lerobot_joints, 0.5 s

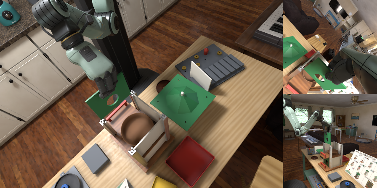R joints 62 24 115 28 -107 -47, 421 -429 460, 1 -19 -98, 100 -3 1, 0, tips 19 45 148, 26 65 149, 4 63 148, -16 67 146. Torso joints 826. Base. Camera 770 -559 915, -43 31 -85, 78 60 -18
{"j1.pos": 61.8, "j2.pos": 24.2, "j3.pos": 114.8, "j4.pos": 28.5, "j5.pos": -107.2, "j6.pos": -47.3, "grip.pos": 0, "thumb_x.pos": 19.5, "thumb_y.pos": 45.1, "thumb_z.pos": 148.4, "index_x.pos": 25.9, "index_y.pos": 65.3, "index_z.pos": 149.2, "middle_x.pos": 4.1, "middle_y.pos": 63.2, "middle_z.pos": 147.5, "ring_x.pos": -16.3, "ring_y.pos": 66.6, "ring_z.pos": 145.9, "t1.pos": 825.8, "forward.pos": 0.0, "left.pos": 0.0, "turn_left.pos": 0.0}

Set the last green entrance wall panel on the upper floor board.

{"j1.pos": 62.3, "j2.pos": 23.7, "j3.pos": 112.1, "j4.pos": 29.9, "j5.pos": -106.5, "j6.pos": -49.4, "grip.pos": 0, "thumb_x.pos": 20.7, "thumb_y.pos": 66.1, "thumb_z.pos": 140.7, "index_x.pos": 26.0, "index_y.pos": 54.7, "index_z.pos": 145.2, "middle_x.pos": 5.6, "middle_y.pos": 55.7, "middle_z.pos": 143.8, "ring_x.pos": -16.3, "ring_y.pos": 66.6, "ring_z.pos": 145.9, "t1.pos": 825.8, "forward.pos": 0.0, "left.pos": 0.0, "turn_left.pos": 0.0}
